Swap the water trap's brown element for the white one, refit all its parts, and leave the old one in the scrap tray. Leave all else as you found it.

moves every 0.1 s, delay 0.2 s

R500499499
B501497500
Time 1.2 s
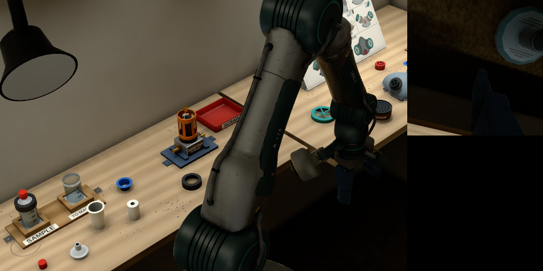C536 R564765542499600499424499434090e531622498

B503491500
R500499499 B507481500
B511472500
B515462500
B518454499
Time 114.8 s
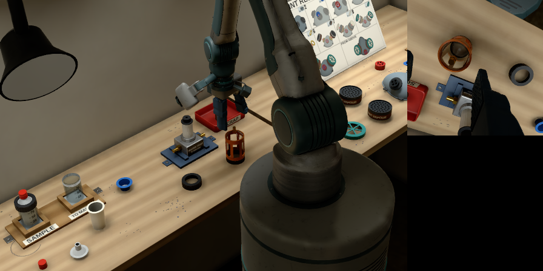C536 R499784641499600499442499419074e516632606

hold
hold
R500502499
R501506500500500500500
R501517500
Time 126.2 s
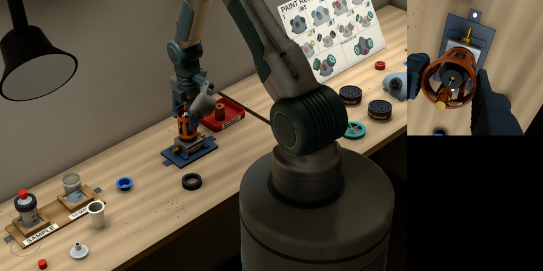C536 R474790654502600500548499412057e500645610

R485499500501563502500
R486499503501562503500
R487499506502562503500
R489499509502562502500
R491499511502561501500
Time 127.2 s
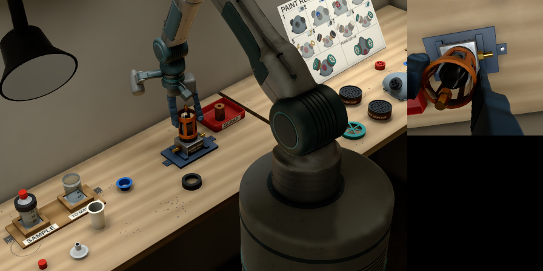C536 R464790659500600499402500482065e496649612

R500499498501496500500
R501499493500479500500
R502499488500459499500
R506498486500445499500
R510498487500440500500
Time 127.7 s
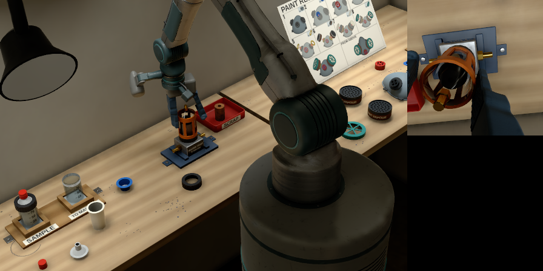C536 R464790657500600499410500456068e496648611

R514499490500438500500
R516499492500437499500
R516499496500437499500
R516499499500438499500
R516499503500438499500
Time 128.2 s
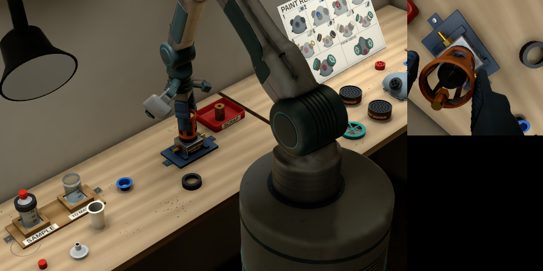C536 R470790653500600500498500400068e499645609

R515499506500437499500
R513499509500437499500
R511499511500437499500
R507499514500438499500
R504499514500440499500
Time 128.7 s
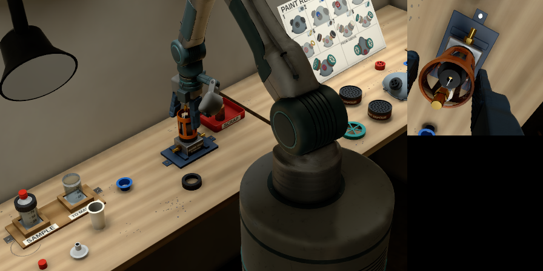C536 R477790657500600500588500453068e503645612

R500499511501450499500
R498498508501463500478
R498498503501479500500
hold
hold
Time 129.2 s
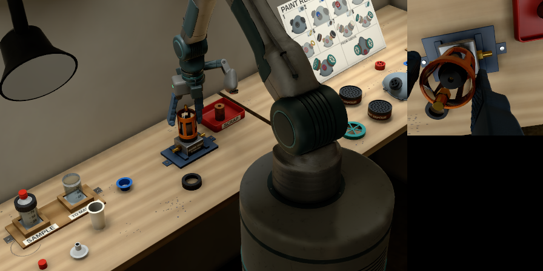C536 R477790662500600500596500528058e504647614

hold
hold
R501499494500521500500
R501499489500543500500
R499499485500557500500
R496499485500560501500
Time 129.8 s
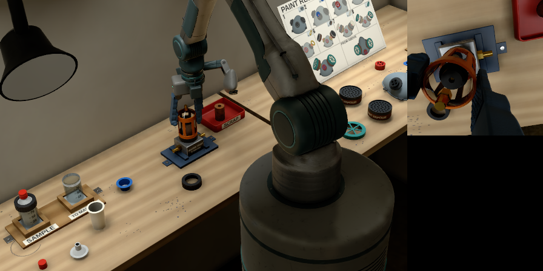C536 R477790660501600500600499502058e503646613

R493499486499562501500
R490499488499562502500
R488499490499563502500
R486499493500563502500
R485499496500563503500
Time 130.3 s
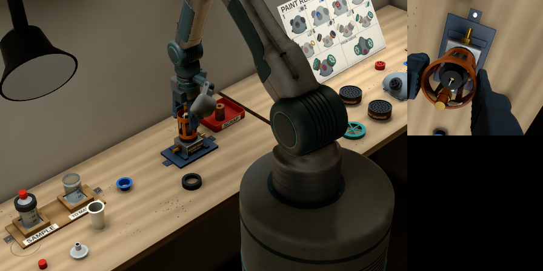C536 R474790654502600500548499412058e500645611

R485499500501562503500
R486499503501562503500
R487499506501563502500
R489499509502563502500
R491499511502561501500
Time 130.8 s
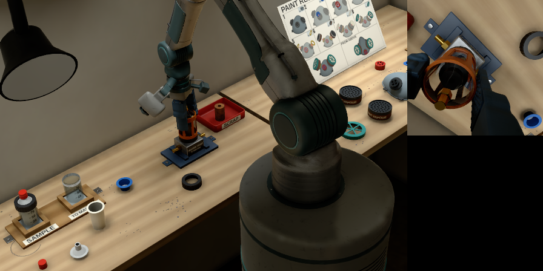C536 R467790654501600498443499418058e497647610

R495499510502550501500
R497499508502536501510
R499499504501520500500
hold
R500499499
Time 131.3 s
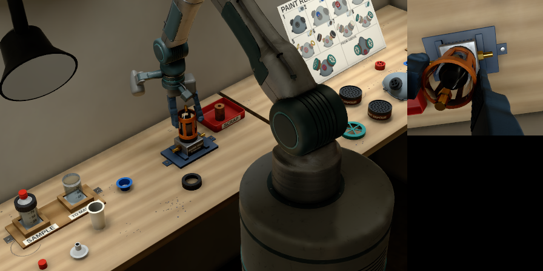C536 R464790659500600499402500482063e496649612

R500499497501496500500
R501499493501479500500
R502499489501459500500
R506498486500445500500
R510498487500439500500
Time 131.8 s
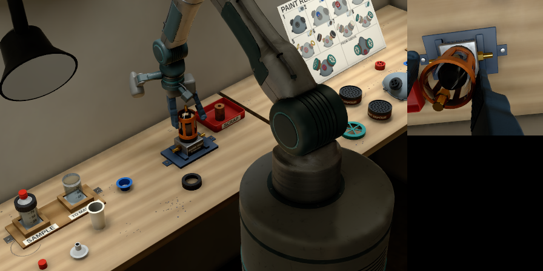C536 R464791657500600500410500456068e496648611

R514499489500438500500
R516499492500437499500
R516499496500437499500
R516499499500437499500
R516499503500438499500
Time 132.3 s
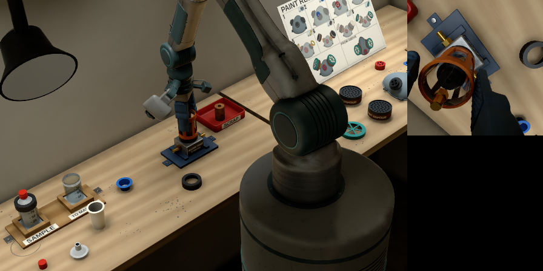C536 R470790653500600500498500400068e499645610

R516499506500438499500
R513499509500438499500
R511499511500437499500
R507498514501437499500
R503498515501439499500
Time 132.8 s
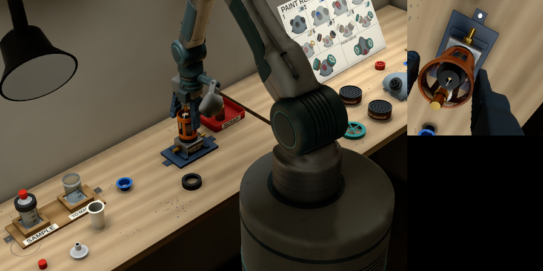C536 R477791657500600500588500453068e503645612

R500499512501450499500
R498499508500463499478
R498499503500480500500
hold
R500499498501499500500
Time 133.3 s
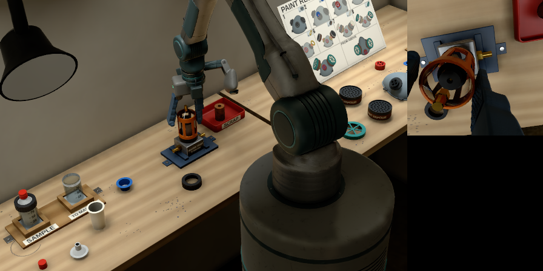C536 R477791662500600500596500529062e503647614

hold
hold
R501499496500511500500
R501499493500523500500
R501499489500539500500
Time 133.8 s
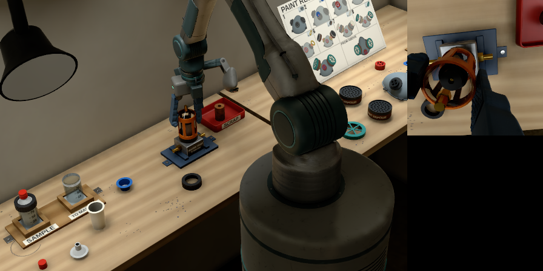C536 R477791662500600500597500525058e503647614

R499499486500551500500
R496499485500557501500
R493499486499558501500
R490499488499558501500
R488499490499559502500
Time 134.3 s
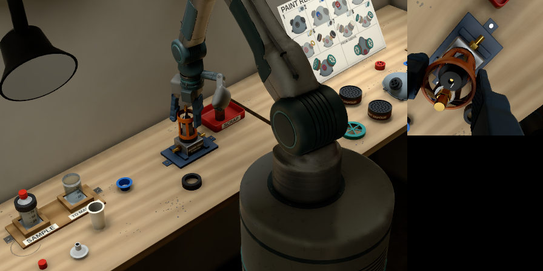C536 R476791656502600501582499442058e502645612

R487499493500559502500
R486499495500558502500
R485499499501558502500
R485499502501558502500
R487499504501556502500
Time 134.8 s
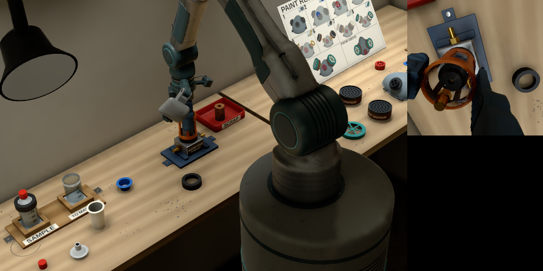C536 R470791653502600499492499400058e498646610

R488499506501553502500
R491499508502550502500
R493499509502547501500
R495499509501541501500
R497498508501535501500
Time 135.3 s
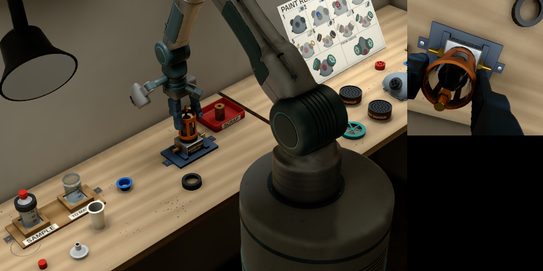C536 R465791656500600499416500446058e496648611

R499499506501527501500
R500499504501521500500
R501500502501513500500
hold
R501500500500503500500
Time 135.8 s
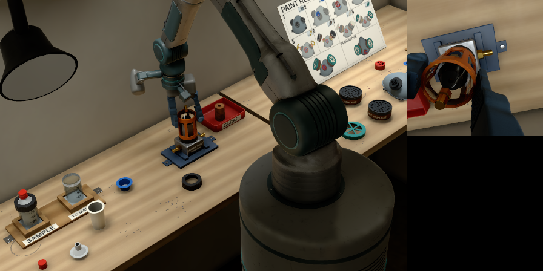C536 R464791659500600500401500484058e496649612

hold
hold
R500499499500500500500
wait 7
R500499499500500500510
hold
hold
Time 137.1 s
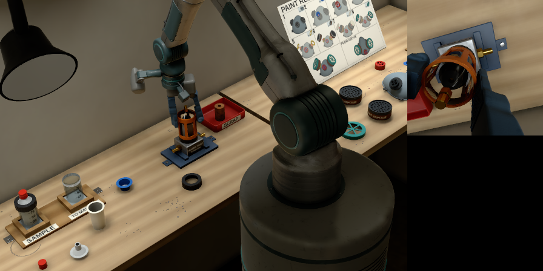C536 R464791659500600499401500486058e496649612

hold
hold
R500496498
R499492498500501500500
R499481499
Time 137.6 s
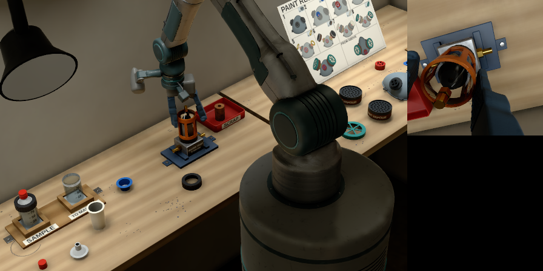C536 R463790659500600499401500486068e496649612

R499467499501501500503
R501455497
R504451493500500500513
R510451485
R516453475499500500509
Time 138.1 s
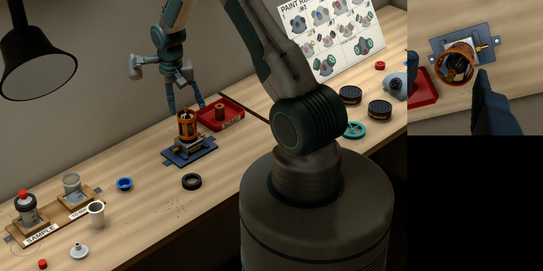C536 R463774658500600500401500487081e500638605

R521463465
R525476459
R524489461
R520495467
R514499477
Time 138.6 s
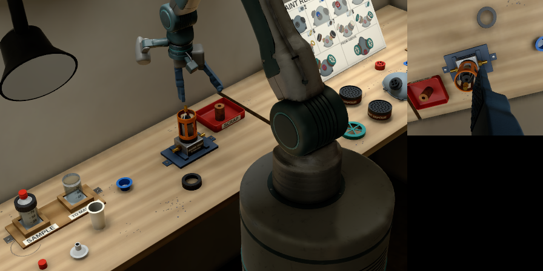C536 R474758642499600500401499487090e510622590

R509499486
hold
R502499497
hold
hold
